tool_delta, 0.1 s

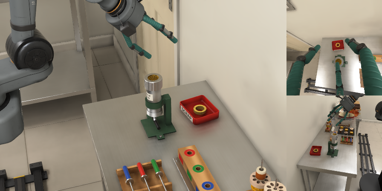R 17 704 1314, 58 74 32, 74 -33 -58, 100. Camera 1031, -3 57 82, 100 5 0

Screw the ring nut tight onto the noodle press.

done
